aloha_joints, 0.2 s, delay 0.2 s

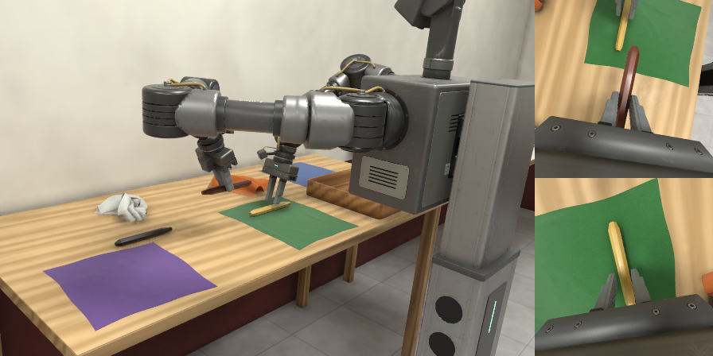R joints 101 4 -126 89 -40 12 -93, 535 -6 843, 0 26 -97, 100 1 0, 26. L joints 89 49 -87 109 -70 12 63, 500 225 936, 0 -42 -91, -100 0 0, 20. Torso joints 704. Base. Camera -481 1079 1346, 67 -69 -28, -70 -71 7
[1.554, 0.849, -1.516, 1.900, -1.229, 0.216, 1.094, 0.18, 1.758, 0.074, -2.197, 1.557, -0.695, 0.210, -1.614, 0.23, 0.704, 0.000, 0.000, 0.000]

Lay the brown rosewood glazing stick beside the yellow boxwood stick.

[1.555, 0.849, -1.516, 1.900, -1.229, 0.217, 1.094, 0.13, 1.870, 0.151, -2.222, 1.581, -0.788, 0.313, -1.680, 0.29, 0.704, 0.000, 0.000, 0.000]
